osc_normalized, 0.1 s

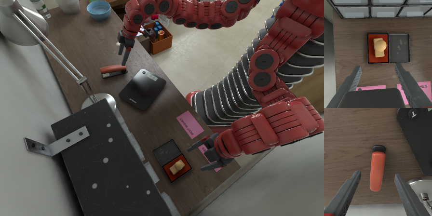R 724 27 104, 39 12 -91, -30 95 0, 64. L 416 532 153, 31 8 -95, 55 -83 11, 64. Camera 562 605 706, -5 -44 -90, -100 3 4

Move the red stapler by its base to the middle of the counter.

[-0.006, 0.002, -0.002, 0.000, 0.000, 0.000, -0.61, -0.003, 0.000, 0.001, 0.000, 0.000, 0.000, -0.60]
